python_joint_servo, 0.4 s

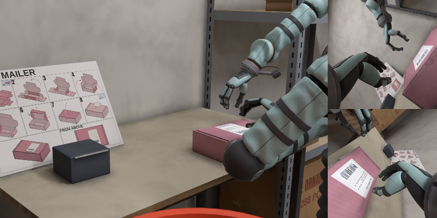R joints 121 32 -128 89 -4 11 104, 535 31 143, 17 3 -99, 21 98 7, 30, tips 12 18 105, 18 61 106, 3 61 105. L joints 37 36 -75 135 -9 -133 110, 406 123 140, 77 31 -56, -62 12 -78, 24, tips 13 -21 104, 18 -57 105, 4 -58 105. Torso joints 239. Base. Camera -323 1103 471, 72 -65 -25, -67 -74 1
right.servo_j([2.120, 0.563, -2.227, 1.562, -0.067, 0.199, 1.816])
right.gripper.move(0.030)
right.move_thumb(0.012, 0.018, 0.105)
right.move_index(0.018, 0.061, 0.106)
right.move_middle(0.003, 0.061, 0.105)
left.servo_j([0.639, 0.629, -1.304, 2.356, -0.150, -2.318, 1.919])
left.gripper.move(0.024)
left.move_thumb(0.013, -0.021, 0.104)
left.move_index(0.018, -0.057, 0.105)
left.move_middle(0.004, -0.058, 0.105)
torso.move(0.239)
base.move(0.000, 0.000, 0.000)

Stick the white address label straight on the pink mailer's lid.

right.servo_j([2.222, 0.754, -2.282, 1.845, 0.069, -0.004, 1.947])
right.gripper.move(0.041)
right.move_thumb(0.013, 0.012, 0.104)
right.move_index(0.018, 0.066, 0.105)
right.move_middle(0.003, 0.067, 0.105)
left.servo_j([0.633, 0.737, -1.084, 2.489, 0.096, -2.200, 1.823])
left.gripper.move(0.036)
left.move_thumb(0.013, -0.015, 0.104)
left.move_index(0.018, -0.063, 0.105)
left.move_middle(0.004, -0.064, 0.105)
